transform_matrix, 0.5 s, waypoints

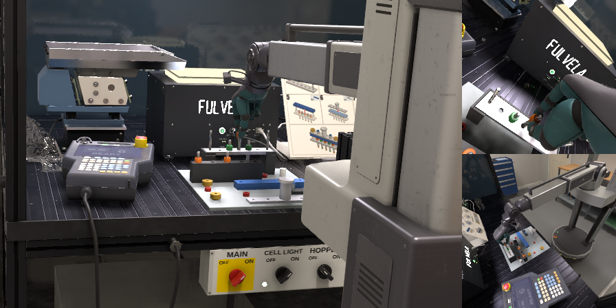R 900 69 115, -1 0 -100, 100 0 -1, 0, tips 16 37 121, 16 61 122, 7 33 70, -8 29 64, -17 31 56. Base. Camera -886 638 509, 93 -29 -23, -28 -96 6
matrix: 0.004 1.000 -0.007 0.900 1.000 -0.004 0.002 0.069 0.002 -0.008 -1.000 0.115; gripper: 0.000; thumb: 0.016 0.037 0.121; index: 0.016 0.061 0.122; middle: 0.007 0.033 0.070; ring: -0.008 0.029 0.064; little: -0.017 0.031 0.056
base: 0.000 0.000 0.000

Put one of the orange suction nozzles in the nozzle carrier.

matrix: 0.004 1.000 -0.007 0.899 1.000 -0.004 0.002 0.068 0.002 -0.007 -1.000 0.087; thumb: 0.020 0.060 0.110; index: 0.019 0.040 0.115; ring: -0.008 0.029 0.063; little: -0.017 0.031 0.057
